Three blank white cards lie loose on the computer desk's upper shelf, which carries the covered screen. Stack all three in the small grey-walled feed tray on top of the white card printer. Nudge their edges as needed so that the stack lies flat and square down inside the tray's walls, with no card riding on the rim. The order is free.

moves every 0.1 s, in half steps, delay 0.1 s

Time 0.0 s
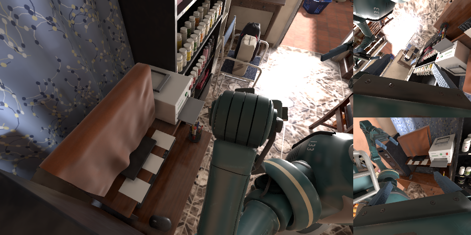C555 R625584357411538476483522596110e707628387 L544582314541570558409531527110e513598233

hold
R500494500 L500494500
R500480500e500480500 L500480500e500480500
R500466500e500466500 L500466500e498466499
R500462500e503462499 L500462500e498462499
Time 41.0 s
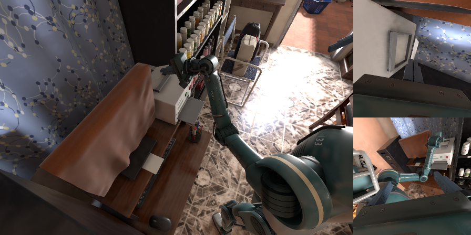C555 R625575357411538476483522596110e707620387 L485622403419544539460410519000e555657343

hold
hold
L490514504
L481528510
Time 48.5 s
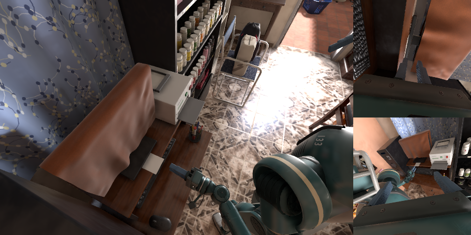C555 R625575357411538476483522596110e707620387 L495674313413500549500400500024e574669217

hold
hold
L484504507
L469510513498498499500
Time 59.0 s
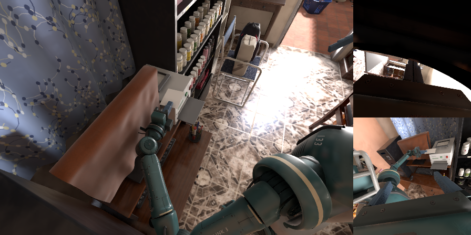C555 R625575357411538476483522596110e707620387 L497632367537507593503400506000e502645248

hold
hold
L504514501
L506528502
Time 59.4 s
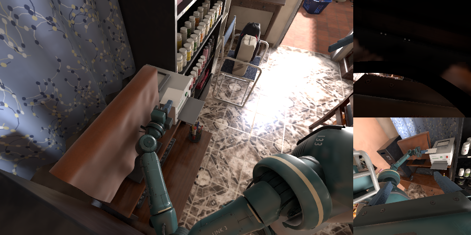C555 R625575357411538476483522596110e707620387 L497632368536506593503400506000e502646248

L506530502498500499500
L504526501497500501524
L502516501
hold
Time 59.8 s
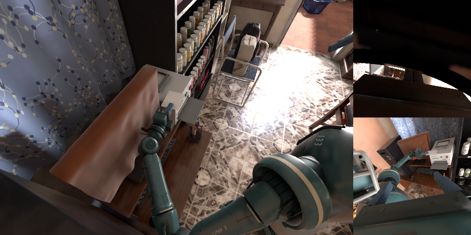C555 R625575357411538476483522596110e707620387 L498638368536508593503400507006e503648247

hold
hold
hold
hold
Le506518507
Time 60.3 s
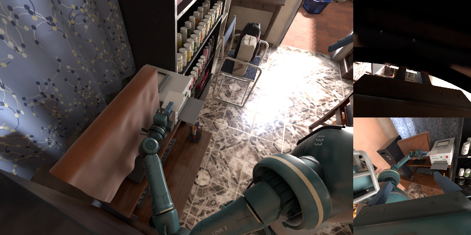C555 R625575357411538476483522596110e707620387 L498639368536508593503400507025e503648247

Le513542516
Le519554523
Le521556528
Le525558534
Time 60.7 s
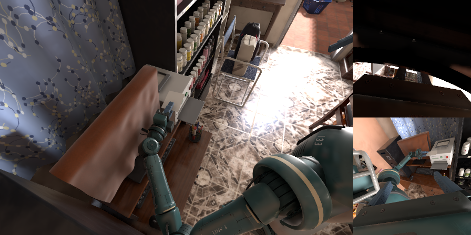C555 R624575357411538476483522596110e707620387 L498639368536508593503400507025e507658252

Le527558539
L504500500500496500500e526546526
L508502497500488500500e523530501
L513504494498478499500
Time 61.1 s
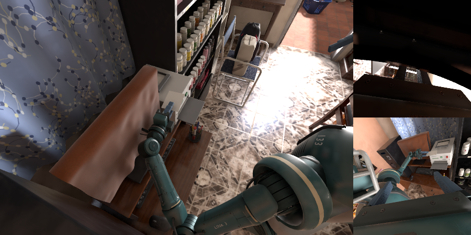C555 R624576357411538476483522596110e707620387 L498639368534508594503400507025e513668256

L516504492498472499500
L517504490497468501500
L516504492499464502500e520498456
L516504498502462501500e522508472
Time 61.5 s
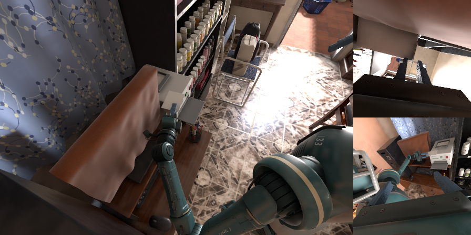C555 R625575357411538476483522596110e707620387 L502640366512509599501400509025e517668247

L514502502502462501500e530530499
L512500507502464501500e543556532
L508500512502464501500
L506500513502462501500
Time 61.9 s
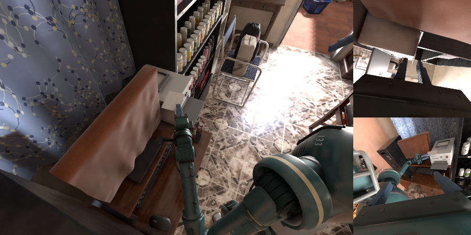C555 R625575357411538476483522596110e707620387 L505640367485507599499400507025e526679252

L504500512504462501500
L504500510504462501500
L504500510501462503500
L503500510501462503500
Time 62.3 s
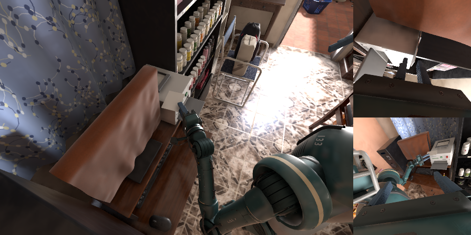C555 R624575357411538476483522596110e707620387 L506640369458505591498400504025e543692270

L503498510501462503500
L501498509501462503500
L501500509501462503500e580508564
L501500507501462503500e572500557
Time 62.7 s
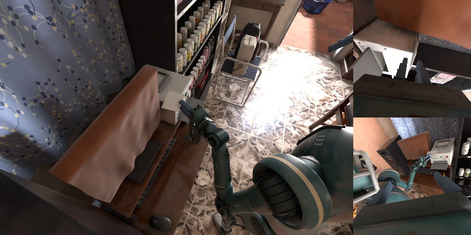C555 R625575357411538476483522596110e707620387 L507640371434503575498400503025e561696286

L501498507501462503500e548496547
L501500507501462503500e520494541
L500500504501462503500e510492541
L501498503501466503500e502490538
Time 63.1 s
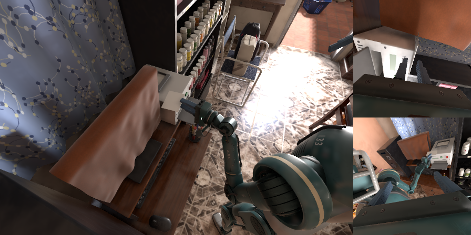C555 R625576357411538476483522596110e707620387 L507640373415502553499400501025e567695296

L501498503501470503500e503490536
L501500503502476501500e503492531
L501500503502482501500e495492522
L502498501500490500500
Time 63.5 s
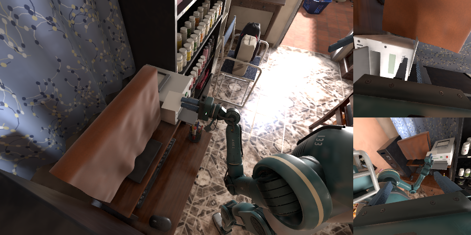C555 R625575357411538476483522596110e707620387 L508640374406501535499400500025e567693302

hold
hold
hold
L487500499499500502490
